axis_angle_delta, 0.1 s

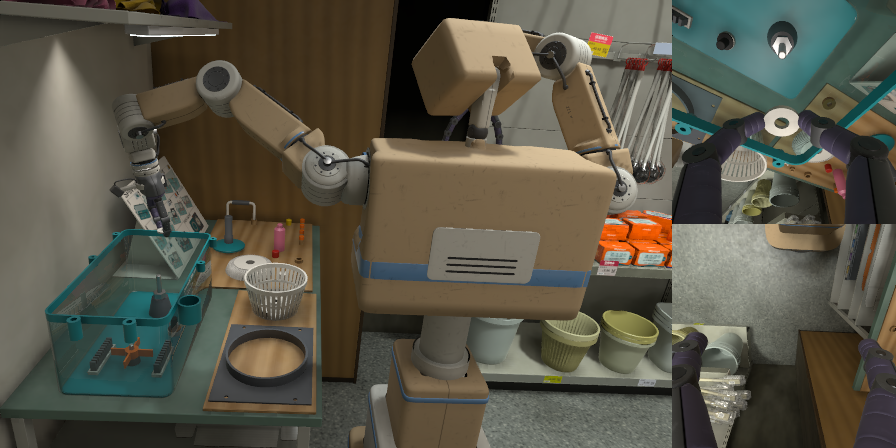R 389 -119 475, 0 0 -100, 0 100 0, 126, tips 0 -74 146, 0 74 147. L 239 665 237, 10 -16 -98, 83 56 0, 25, tips 0 19 146, 0 -22 147. Base. Camera -874 322 711, 93 -7 -37, -4 -100 7

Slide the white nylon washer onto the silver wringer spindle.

right position: 0.0 0.0 0.0
left position: -1.3 1.4 -4.6; rotation: -0.01 0.01 1.00 5.5; gripper: 1.0; thumb: 0.0 -0.6 -0.2; index: 0.0 0.9 -0.3
base: 0.0 0.0 0.0
